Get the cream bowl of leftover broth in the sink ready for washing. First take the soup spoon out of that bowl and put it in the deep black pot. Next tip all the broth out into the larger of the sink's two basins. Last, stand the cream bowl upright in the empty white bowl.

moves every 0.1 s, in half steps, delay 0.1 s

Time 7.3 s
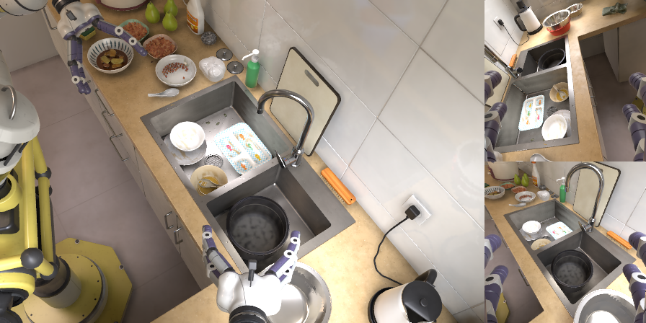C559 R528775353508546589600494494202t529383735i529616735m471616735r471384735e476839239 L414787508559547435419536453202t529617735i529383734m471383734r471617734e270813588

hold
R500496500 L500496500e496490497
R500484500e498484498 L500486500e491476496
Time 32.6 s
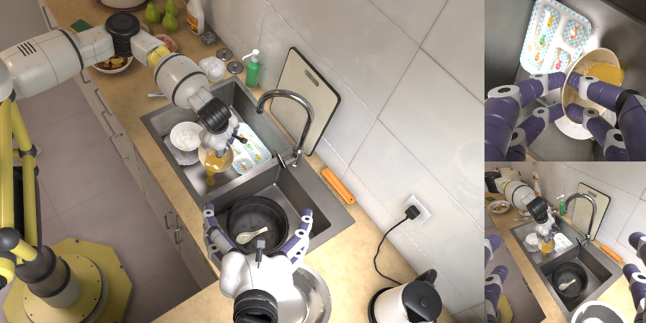C559 R528740353508545589600494494202t529383735i529616735m471616735r471384735e474802237 L511861490514593535453537420000t529513734i529490733m471489734r471514734e419786547

L493488464520520483500
L490488466518520481500
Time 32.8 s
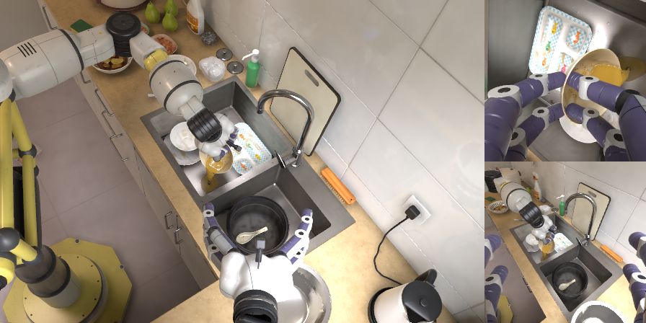C559 R528741353508545589600494494202t529383735i529616735m471616735r471384735e474802237 L511860486523588541450547427000t529513734i529490733m471489734r471514734e420784546

L485490464520520482500
L482492466520520482500
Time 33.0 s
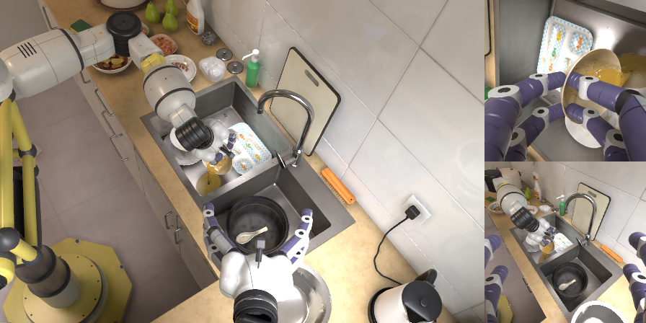C559 R528740353508545589600494494202t529383735i529616735m471616735r471384735e474802237 L510859483533583545449556435000t529513734i529490733m471489734r471514734e421783545

L480492466520520480500e511468488
L478492467519518477500e511450484
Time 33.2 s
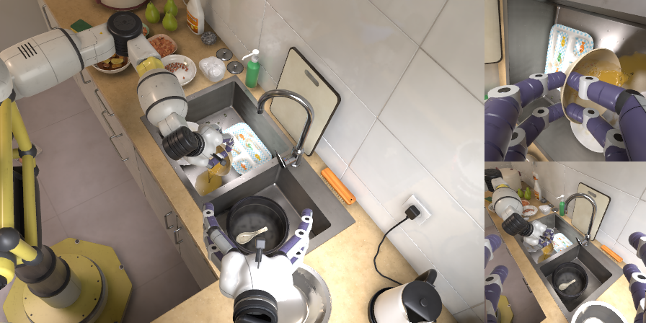C559 R528741353508545589600494494202t529383735i529616735m471616735r471384735e474802237 L509858479543576549449565444000t529513734i529490733m471489734r471514734e422782544

L477494471516516481500e512442478
L480496476513512484500e516450472
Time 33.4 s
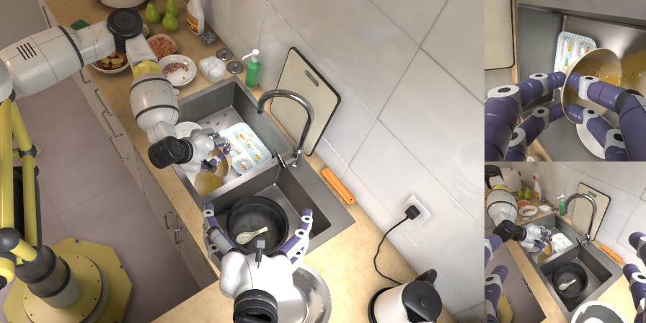C559 R528740353508545589600494494202t529383735i529616735m471616735r471384735e474802237 L507856476553568551452574452000t529513734i529490733m471489734r471514734e423777542

L487500485507506493500e509466483
L495496493502502498500
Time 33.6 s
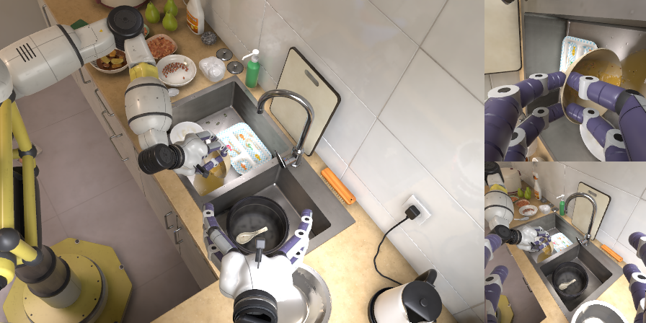C559 R529740353508545589600494494202t529383735i529616735m471616735r471384735e474802237 L505856474560562551455579458000t529513734i529490733m471489734r471514734e424772540

L498502500
hold
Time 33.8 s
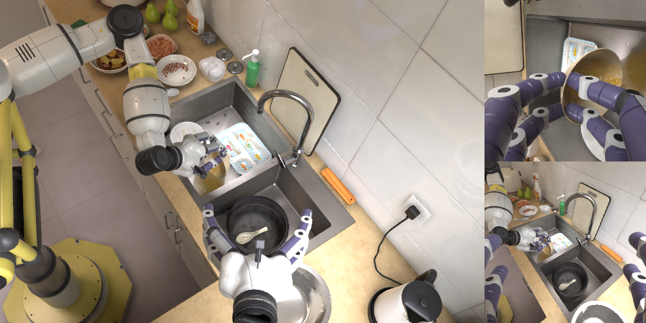C559 R528740353508545589600494494202t529383735i529616735m471616735r471384735e474802237 L505856473560561551455579459000t529513734i529490733m471489734r471514734e425769539

Lt501473486i500534481r500460478
L498498500
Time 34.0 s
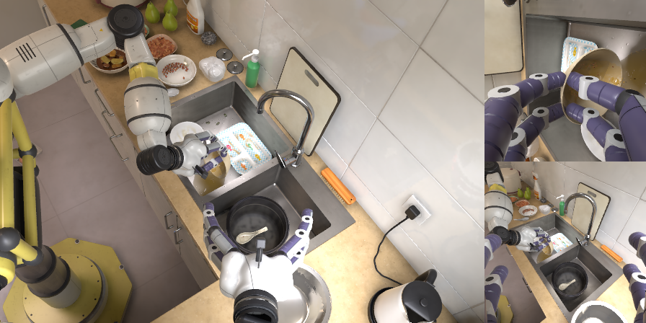C559 R528741353508545589600494494202t529383735i529616735m471616735r471384735e474802237 L505856473559562551454578458000t529513734i529490733m471489734r471514734e425769539

hold
hold
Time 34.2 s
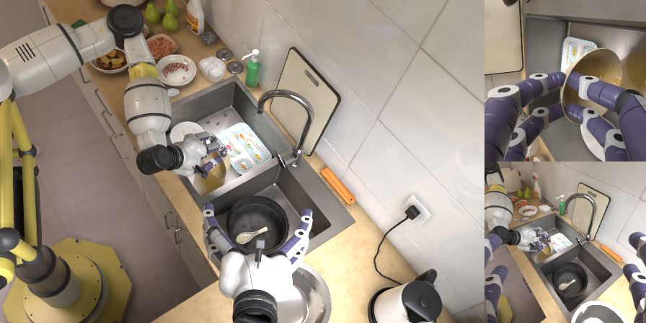C559 R528740353508545589600494494202t529383735i529616735m471616735r471384735e474802237 L505856473559562551454578458000t529513734i529490733m471489734r471514734e425769539

hold
hold
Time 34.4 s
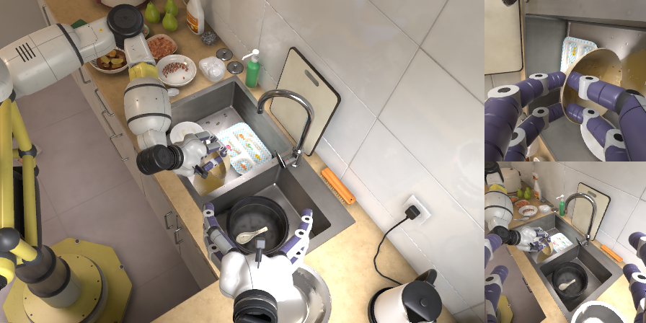C559 R528740353508545589600494494202t529383735i529616735m471616735r471384735e474802237 L505856473559562551454578458000t529513734i529490733m471489734r471514734e425769539

hold
hold
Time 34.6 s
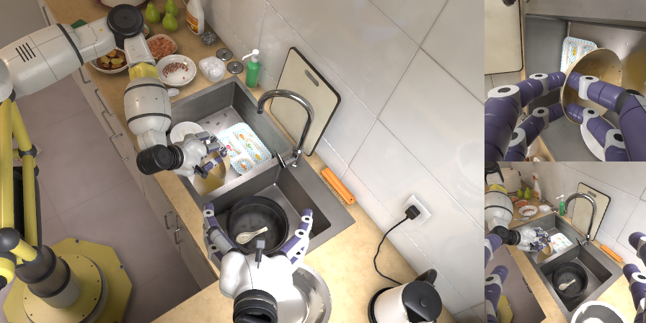C559 R528741353508545589600494494202t529383735i529616735m471616735r471384735e474802237 L505856473559562551454578458000t529513734i529490733m471489734r471514734e425769539

hold
hold
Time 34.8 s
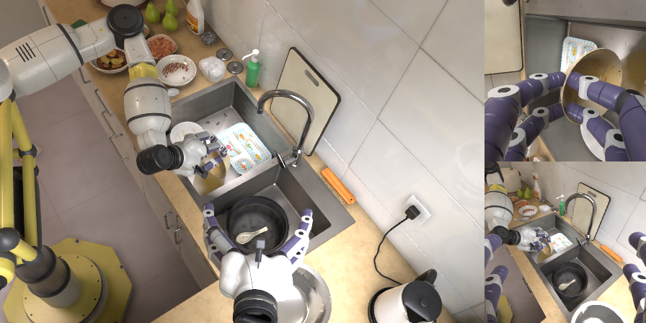C559 R528740353508545589600494494202t529383735i529616735m471616735r471384735e474802237 L505856473559562551454578458000t529513734i529490733m471489734r471514734e425769539

hold
L500498500500500498500
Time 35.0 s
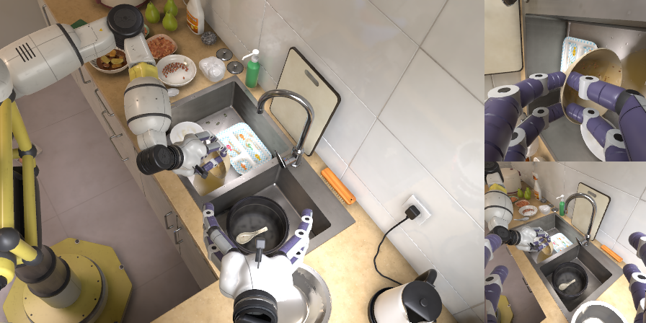C559 R528741353508545589600494494202t529383735i529616735m471616735r471384735e474802237 L505856473559562551454578458000t529513734i529490733m471489734r471514734e425769539

hold
hold
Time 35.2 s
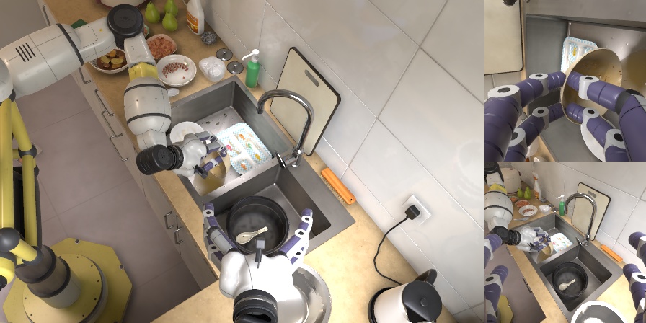C559 R528740353508545589600494494202t529383735i529616735m471616735r471384735e474802237 L505856473559562551454578458000t529513734i529490733m471489734r471514734e425769539

hold
hold
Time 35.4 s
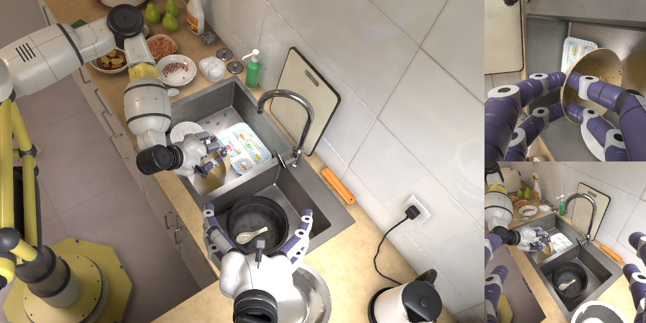C559 R528740353508545589600494494202t529383735i529616735m471616735r471384735e474802237 L505856473560562551454579458000t529513734i529490733m471489734r471514734e425769539

hold
hold
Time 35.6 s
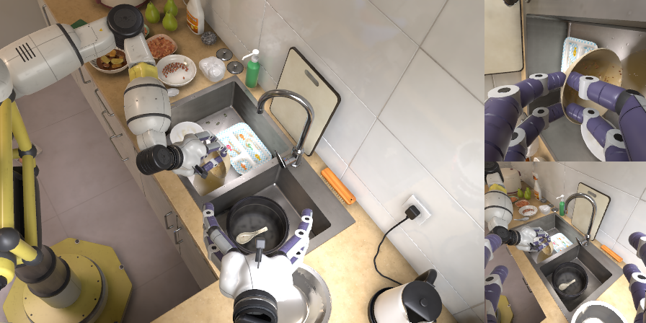C559 R528740353508545589600494494202t529383735i529616735m471616735r471384735e474802237 L505856473560562551454579458000t529513734i529490733m471489734r471514734e425769539

hold
hold
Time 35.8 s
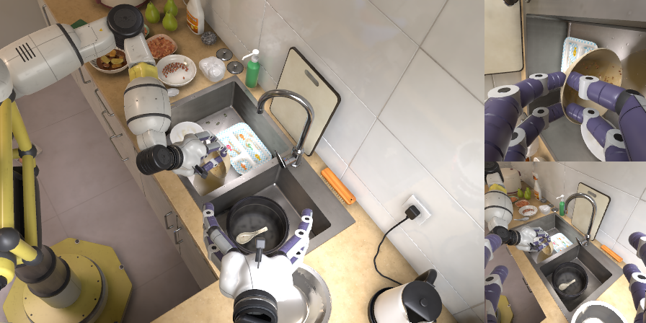C559 R528740353508545589600494494202t529383735i529616735m471616735r471384735e474802237 L505856473559562551454579458000t529513734i529490733m471489734r471514734e425769539

hold
hold
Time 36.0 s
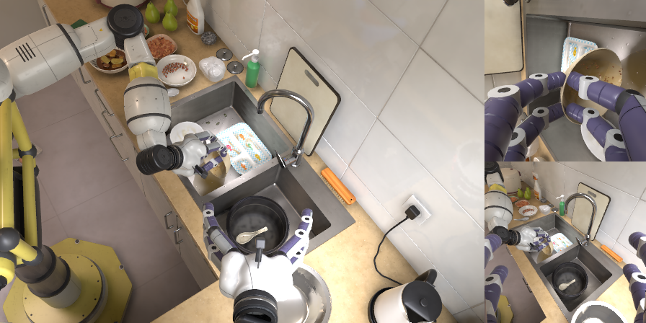C559 R528740353508545589600494494202t529383735i529616735m471616735r471384735e474802237 L505856473559562551454579458000t529513734i529490733m471489734r471514734e425769539

hold
hold
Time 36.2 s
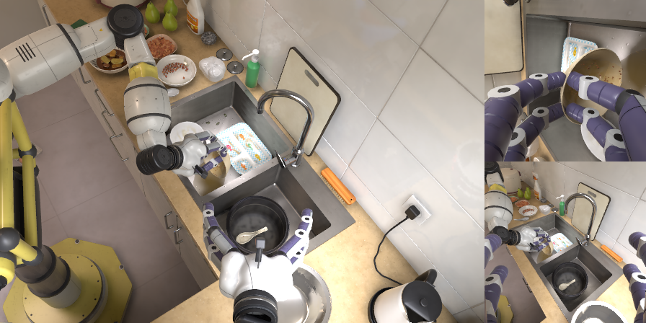C559 R528740353508545589600494494202t529383735i529616735m471616735r471384735e474802237 L505856473559562551454579458000t529513734i529490733m471489734r471514734e425769539

hold
hold
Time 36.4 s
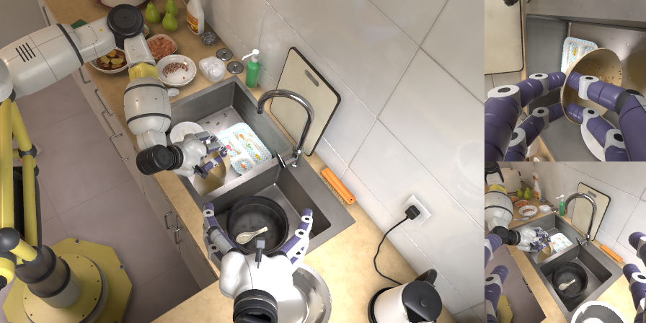C559 R528740353508545589600494494202t529383735i529616735m471616735r471384735e474802237 L505856473559562551454579458000t529513734i529490733m471489734r471514734e425769539

hold
hold
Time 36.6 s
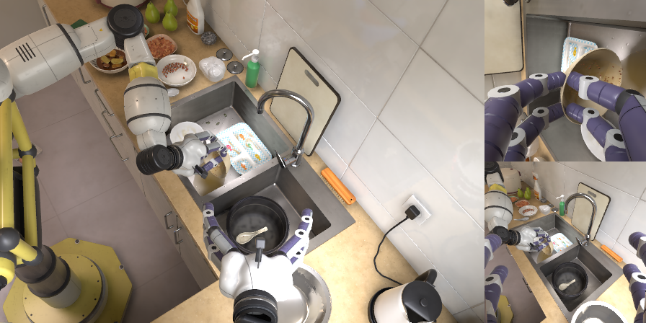C559 R528740353508545589600494494202t529383735i529616735m471616735r471384735e474802237 L505856473560562551454579458000t529513734i529490733m471489734r471514734e425769539

hold
Lt500472486i499533482
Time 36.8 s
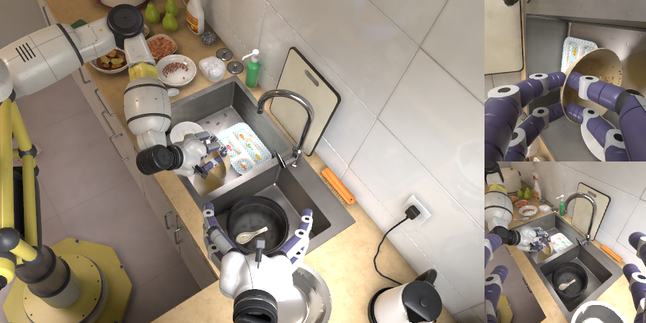C559 R528740353508545589600494494202t529383735i529616735m471616735r471384735e474802237 L505856473560562551454579458000t529513734i529490733m471489734r471514734e425769539

hold
hold
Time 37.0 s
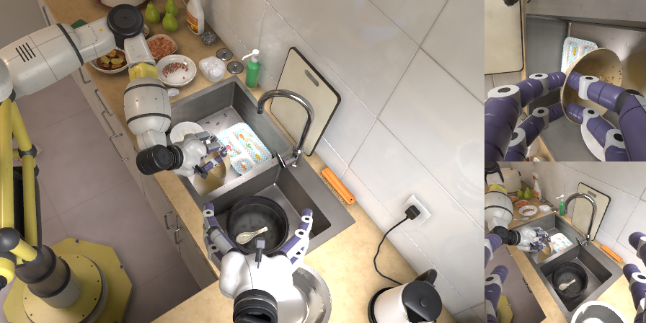C559 R528740353508545589600494494202t529383735i529616735m471616735r471384735e474802237 L505856473560562551454579458000t529513734i529490733m471489734r471514734e425769539

hold
hold
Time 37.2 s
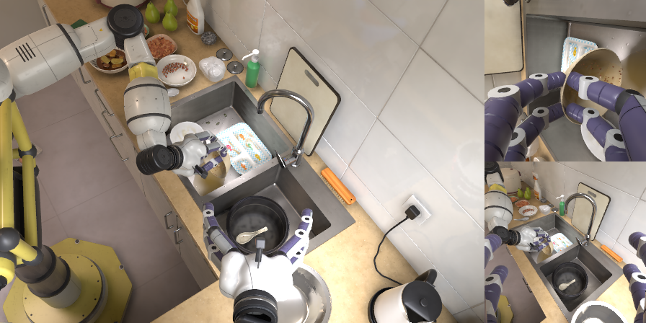C559 R528740353508545589600494494202t529383735i529616735m471616735r471384735e474802237 L505856473560562551454579458000t529513734i529490733m471489734r471514734e425769539

hold
hold
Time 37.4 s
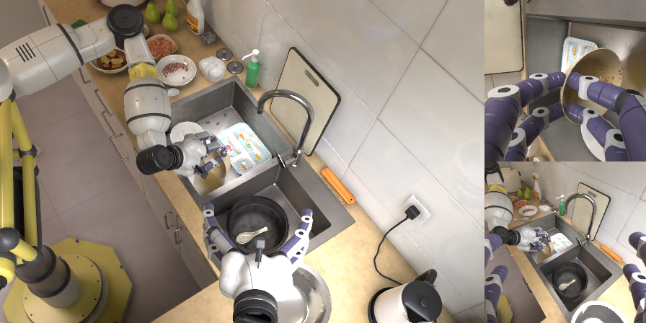C559 R528740353508545589600494494202t529383735i529616735m471616735r471384735e474802237 L505856473560562551454579458000t529513734i529490733m471489734r471514734e425769539

L497502536496518511500e457454553
L494506570489536524500e405414608
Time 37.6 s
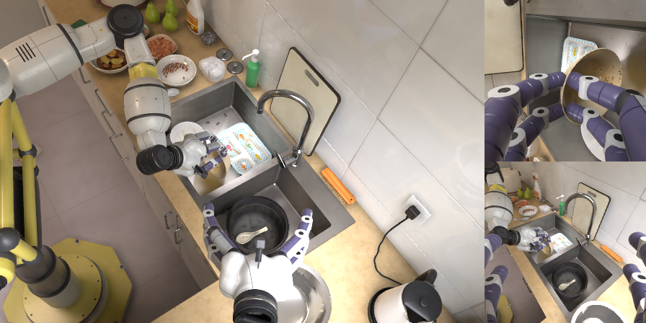C559 R529741352508545589600494494202t529383735i529616735m471616735r471384735e474802237 L505857475560564549450577460000t529513734i529490733m471489734r471514734e423766542

L488502593479538537500t500473487i500535480r500461479e371422636
L483502586475532546500e374456620
